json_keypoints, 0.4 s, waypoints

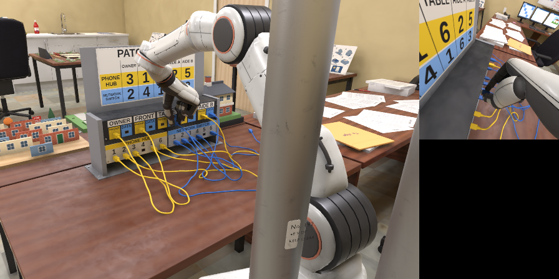R 799 113 157, 30 12 -94, 32 -95 -2, 0, tips 20 53 176, 23 83 179, 9 64 89, -14 61 79, -31 60 72. Base. Camera -305 305 508, 90 -26 -36, -27 -96 2
{"arm": {"points": [762.1, 98.1, 270.2, 795.5, 122.1, 157.0, 801.8, 103.1, 156.6], "thumb": [20.0, 53.5, 176.4], "index": [23.0, 83.0, 179.0], "middle": [9.5, 63.7, 89.3], "ring": [-14.3, 61.5, 79.1], "little": [-31.4, 59.7, 71.8]}, "base": [0.0, 0.0, 0.000]}

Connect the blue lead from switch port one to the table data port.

{"arm": {"points": [758.3, 93.5, 266.8, 790.2, 119.9, 153.6, 798.3, 98.5, 153.2], "thumb": [19.7, 49.7, 176.7], "index": [22.5, 85.6, 179.1], "middle": [9.4, 64.1, 88.9], "ring": [-14.4, 61.6, 78.7], "little": [-31.3, 60.0, 72.0]}, "base": [-0.1, 0.0, 0.000]}
